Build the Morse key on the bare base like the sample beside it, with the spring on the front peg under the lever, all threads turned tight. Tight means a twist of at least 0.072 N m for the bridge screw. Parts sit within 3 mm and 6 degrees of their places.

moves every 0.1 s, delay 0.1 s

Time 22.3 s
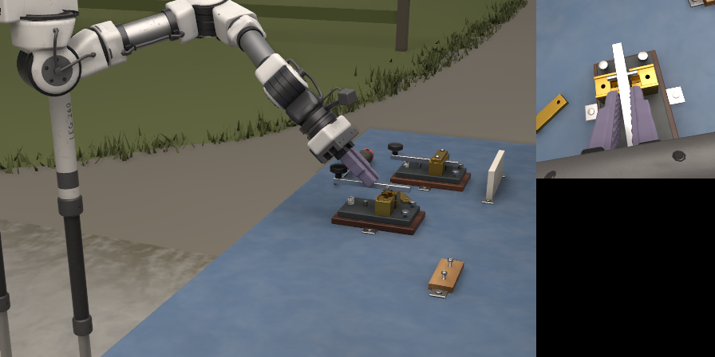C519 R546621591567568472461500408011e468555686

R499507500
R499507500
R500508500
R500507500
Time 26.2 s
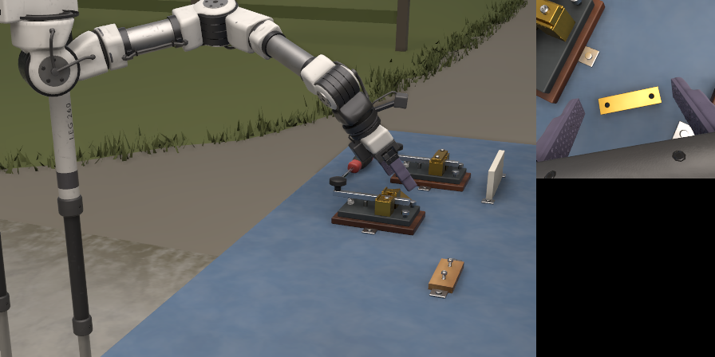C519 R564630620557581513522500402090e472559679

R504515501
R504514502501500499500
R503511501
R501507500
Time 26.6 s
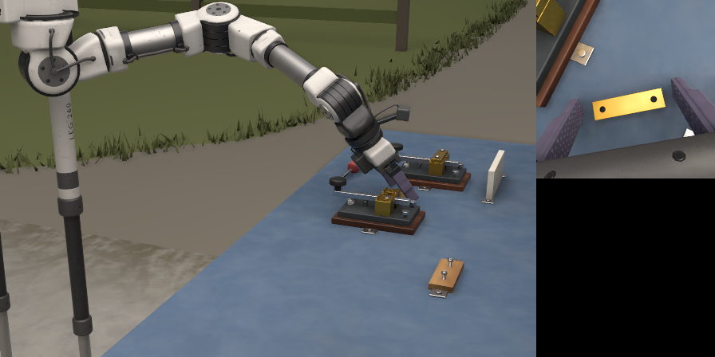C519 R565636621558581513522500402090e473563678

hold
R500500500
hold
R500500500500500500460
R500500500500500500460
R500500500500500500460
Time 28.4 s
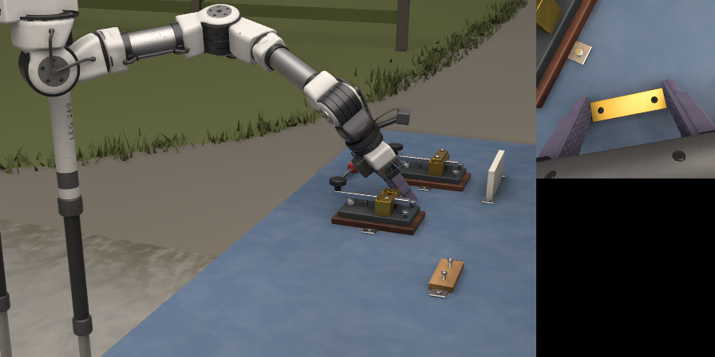C519 R566637621558581513522500402073e474564678

R496470491500506500500
R490461482500512500500
R483458470500520501500
R478461460500526501500
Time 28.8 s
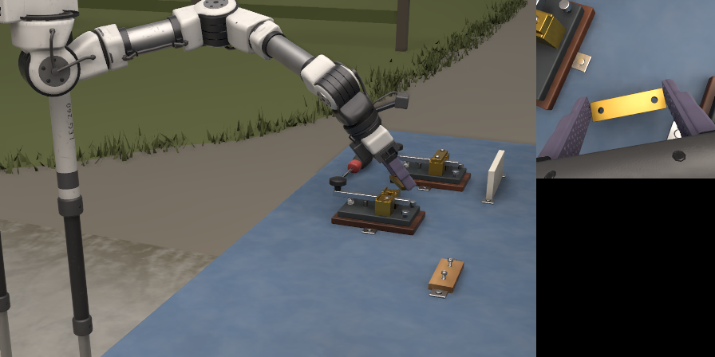C519 R564627617559581508514500401073e472558679

R474469452500529500500
R472480450499529500500
R476498457499523500500
R482513469500516500500
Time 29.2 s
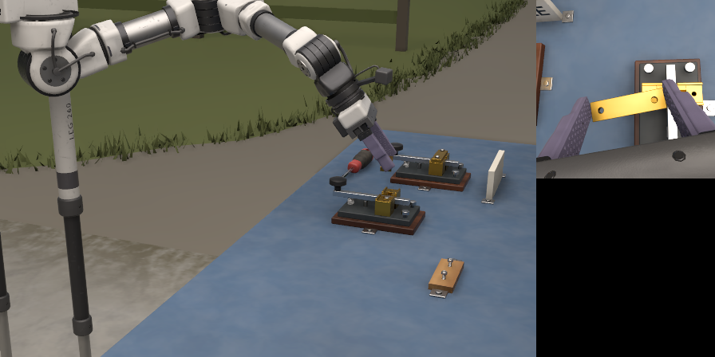C519 R553614599557581486475500403073e469552681

R490518482500508500500
R496515493
R499508499500501500500
hold
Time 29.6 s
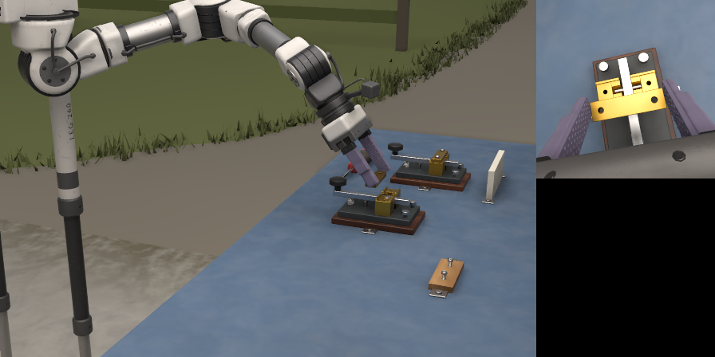C519 R548619590555581477461500408073e471556680

R500500501500500500500
hold
R501500500
R504501498
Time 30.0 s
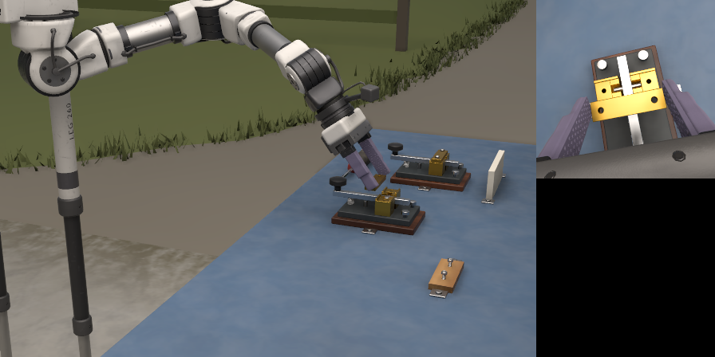C519 R548620590554581477461500408073e471556681

R508503497
R512504496
R513504495
R509504496
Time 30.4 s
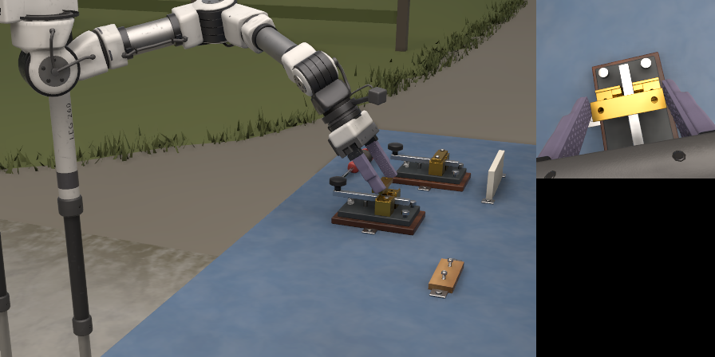C519 R552621589554581477461500408073e472558679

R505504498
R502504499
R500505499
R500505500
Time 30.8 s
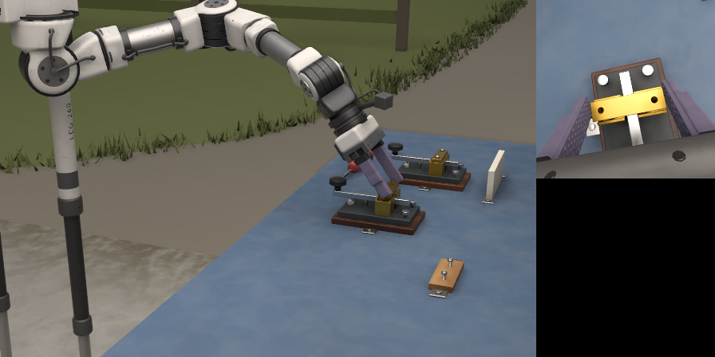C519 R554623588554581477461500408073e473560676

R500503500
R500501500
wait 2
R499501500500500500511
hold
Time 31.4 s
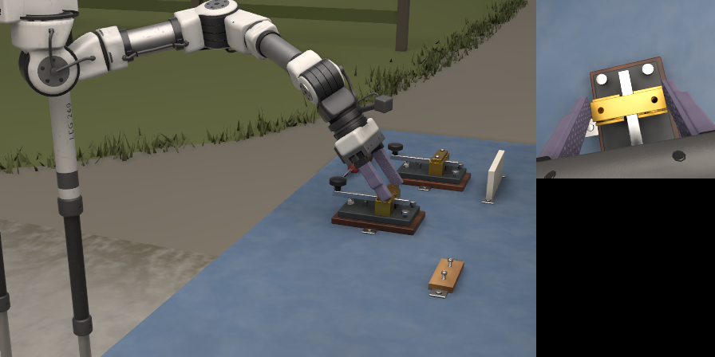C519 R554624588555581477461500408073e473560676

R500501500
hold
hold
hold
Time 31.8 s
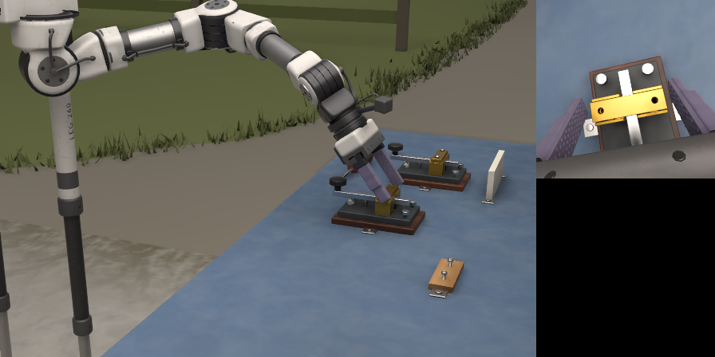C519 R554624588555581477461500408084e473561676

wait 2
R500493500e499492498
R500484500e498489499
R500472500
R500467500
R500471500
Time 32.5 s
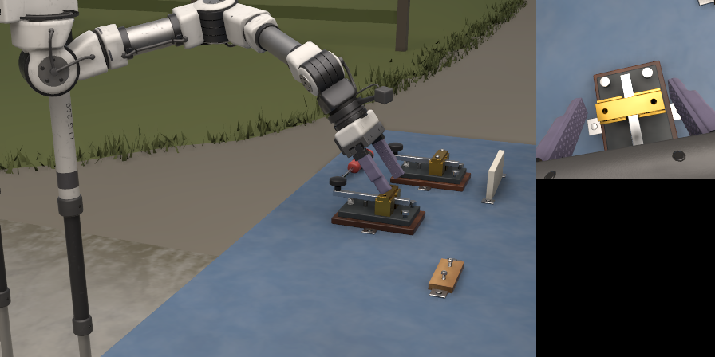C519 R554618588555581477461500408084e473557676

R500481500
R500491500
hold
hold
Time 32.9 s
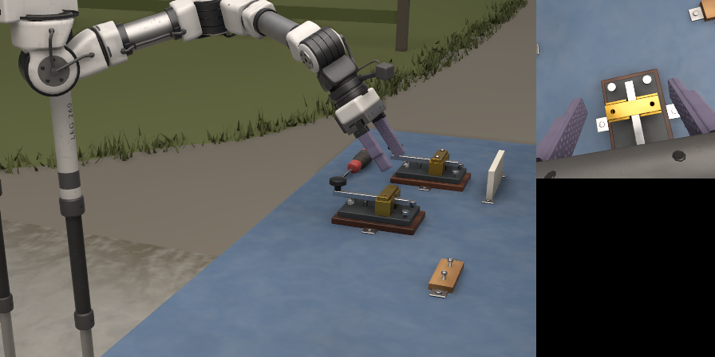C519 R554610588554581477461500408084e472553676

hold
B503500500
B513500500
B528500500
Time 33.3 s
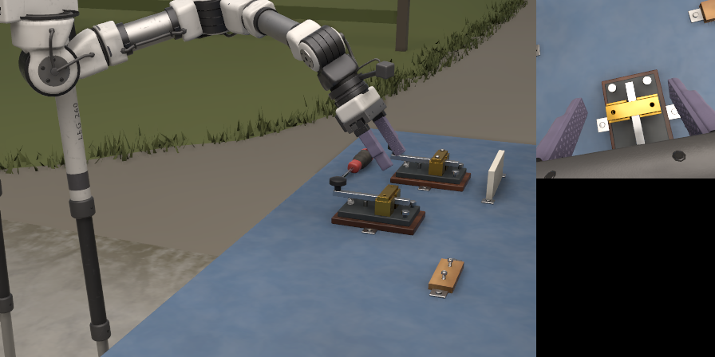C519 R554609588555581477461500408084e472553676

B542500500
B553500499
B561500499
B565500500
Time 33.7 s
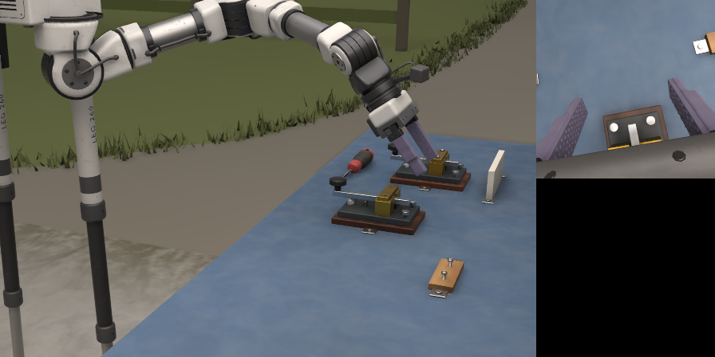C519 R570609579555581477461500408084e485553669

B564500500
B559500500
B551500499
B540500500
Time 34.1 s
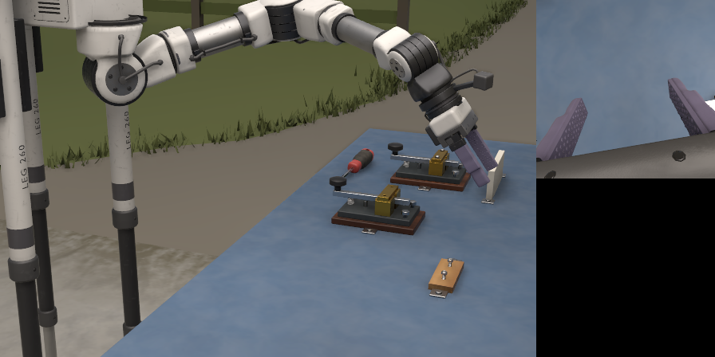C519 R593610566554581477461500408084e508553656

B527500500
B512500500
hold
hold
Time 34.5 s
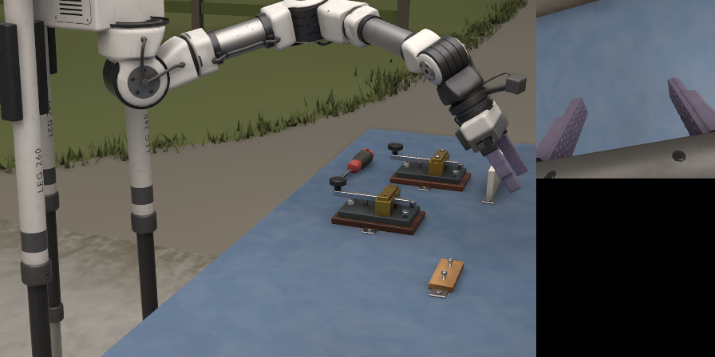C519 R601610561554581477461500408084e519553650

hold
hold
hold
hold
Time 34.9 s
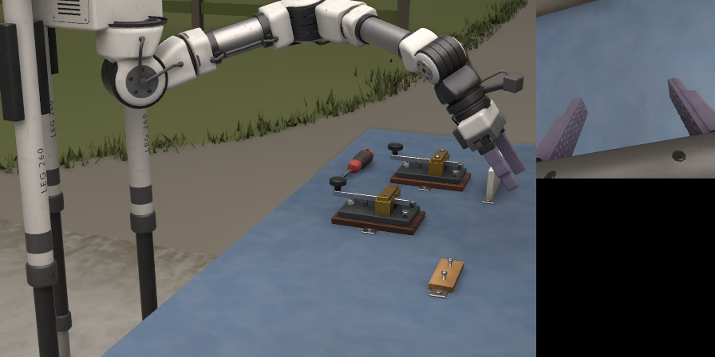C519 R601610561554581477461500408084e518553650

R500492500
R497486497500499501500
R484489485500494506500
R469500471501488513500
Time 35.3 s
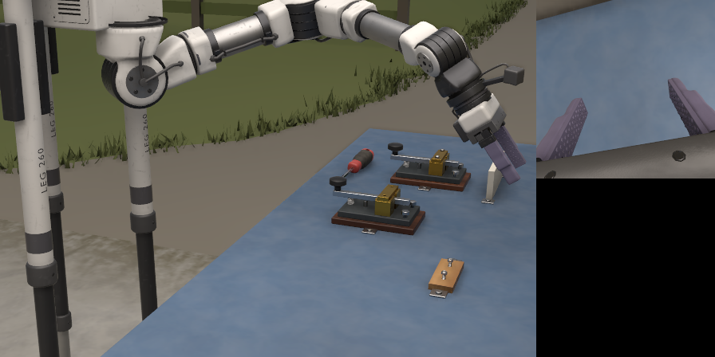C519 R600606561554581478462500408084e518551650

R459514463502481521500
R456524463503475527500
R456532464503472530500
R457534465502472529500
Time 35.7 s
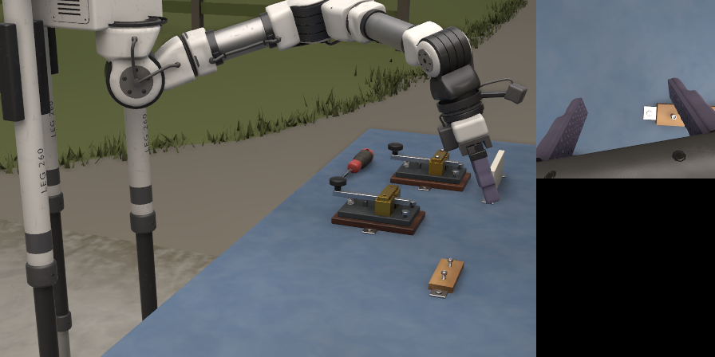C519 R583612546530595493491495400084e522551633

R463535470502478523500
R472533477502485517500
R485527487501492509500
R495519495
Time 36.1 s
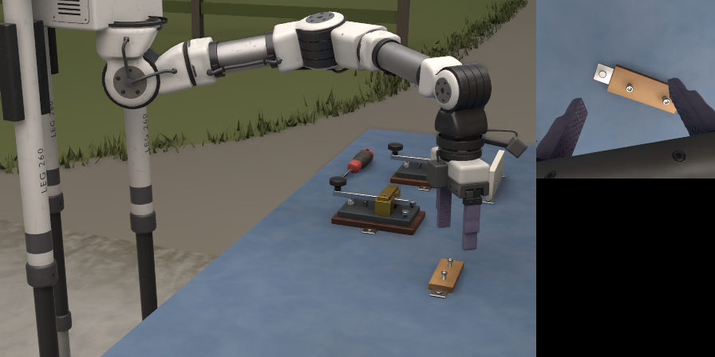C519 R569626535501600500521500402084e524560615

R500509500
R500503500
hold
hold
R500503501500500500460
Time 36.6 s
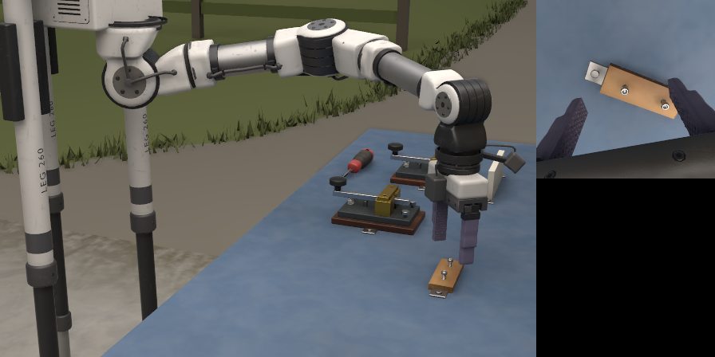C519 R569630534500600500522500402084e525563613

R499505501500500500460
R499507501500500500460
R500507500499500500460
R500506500500500500460
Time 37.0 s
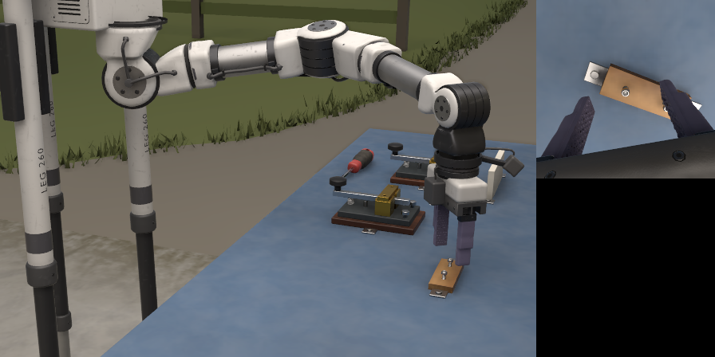C519 R569632535500600500522500402061e525564614

R500505500500500500471
R500504499
R500503500
hold
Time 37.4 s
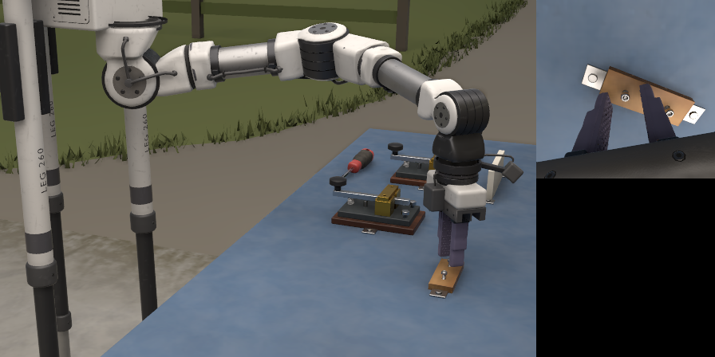C519 R569634535500600500522500402023e525565614

hold
hold
R500500500500500500482
hold
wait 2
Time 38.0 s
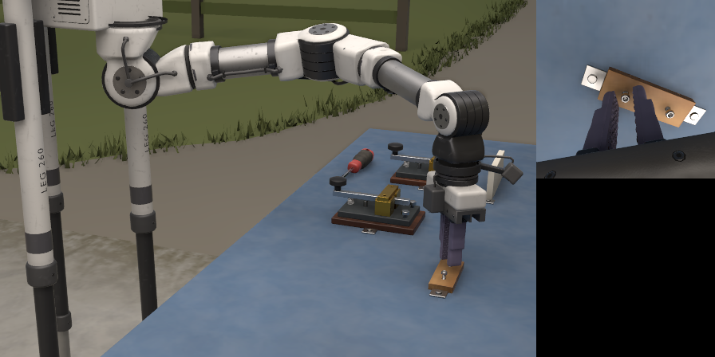C519 R569634535500600500522500402010e525565614

hold
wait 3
R500493500
R500485502
R495475513
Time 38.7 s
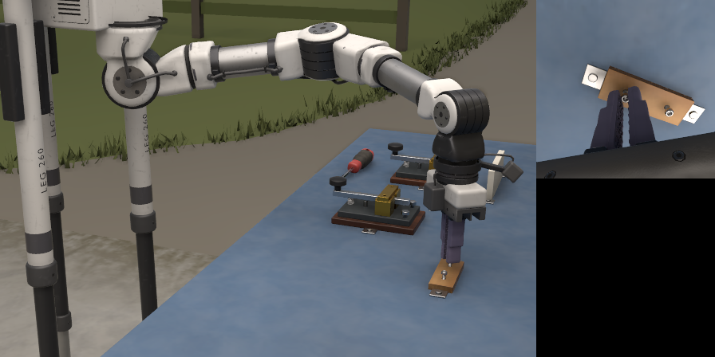C519 R569633535500600500522500402008e525565614

R489469527
R484469541
R480473549500500501500
R478479554
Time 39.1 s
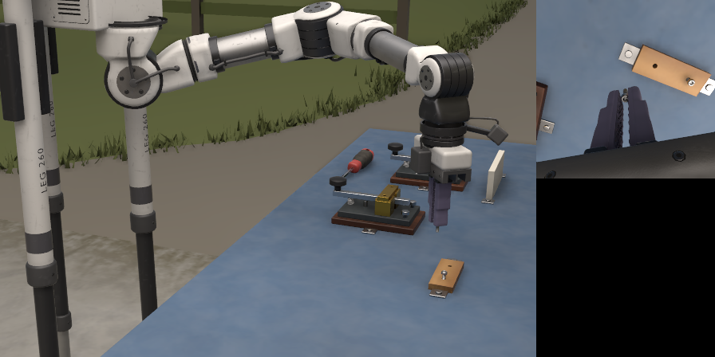C519 R564621547501600500522499402008e524557625

R477482555
R477486556
R477490555e480496555
R480498548500501501500e484511549
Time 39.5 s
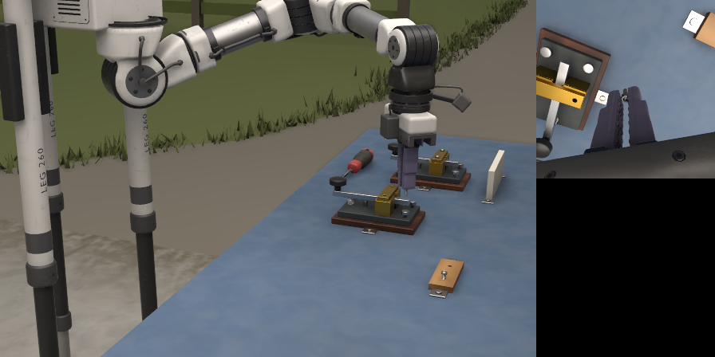C519 R556614567501600500522499402008e517549649

R484507538e487514538
R491512522
R496512509
R500508501
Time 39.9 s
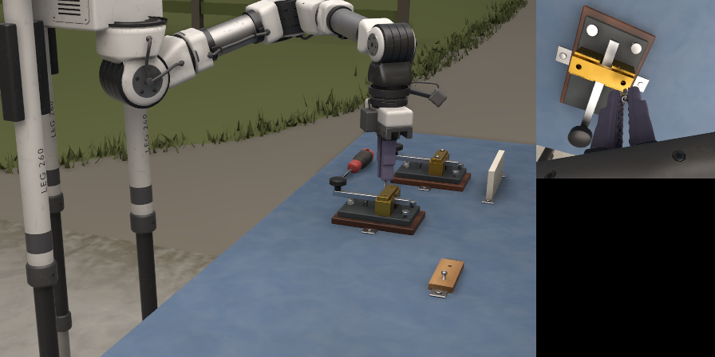C519 R549616582500600499521499402008e512552665

hold
R500501500
hold
hold
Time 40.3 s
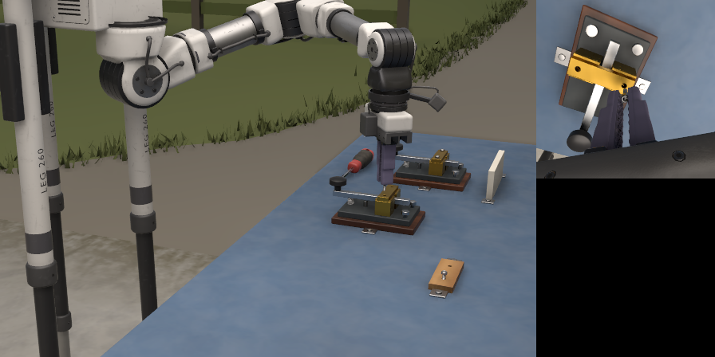C519 R549618583500600500521500402008e512553665

hold
R501503501
R501506501
R501508501
R500507500
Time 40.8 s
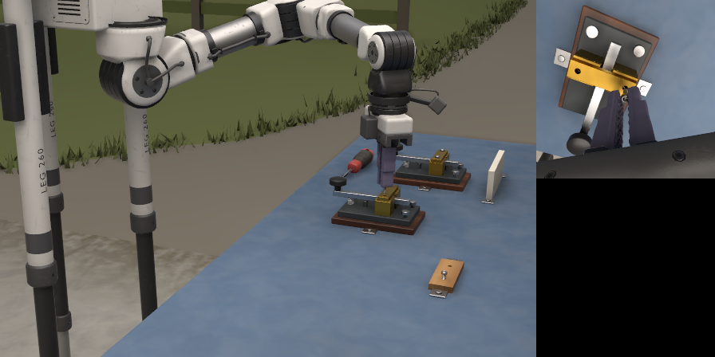C519 R549619583500600500521500402008e512554665

R500506500
R500506500
R500506500
R500505499
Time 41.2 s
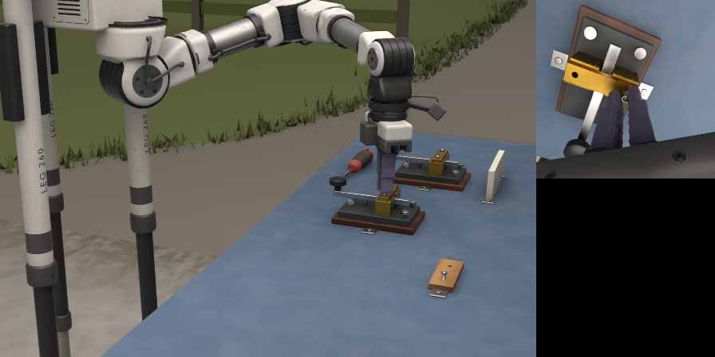C519 R549622583500600500521500402008e512555666

R500504499
R500503500
hold
hold
R500501500500524500500
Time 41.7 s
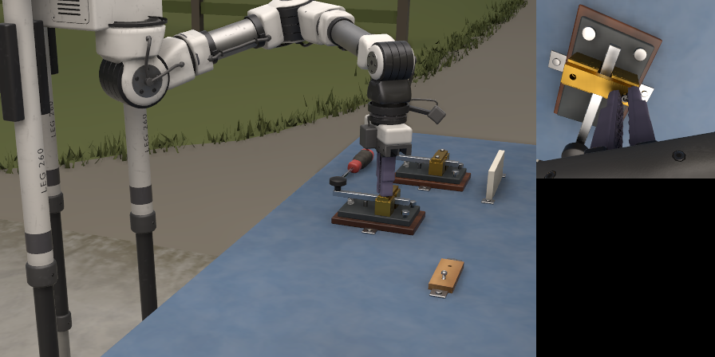C519 R549623583500600500521500402008e512556665

R500500500501548500500
R500500500501561500500
R500500500500562501500
R500500500500561501500
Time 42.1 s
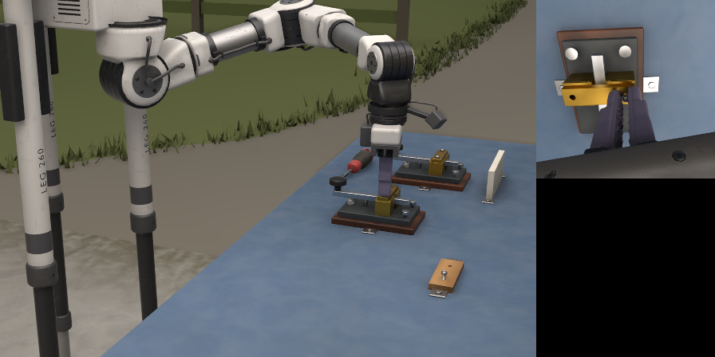C519 R549623583500600500468500405008e513558666

R500500500500561500500
R500500500500561500500
R500500500500562501500
R500500500500562501500
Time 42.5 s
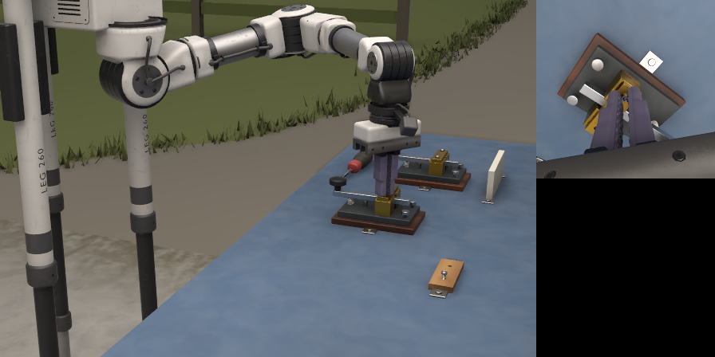C519 R549623583500600500407500463008e514562666

R500500500500561500500
R500500500500561500500
R500500500500562501500e502512500
R500500500500562501500
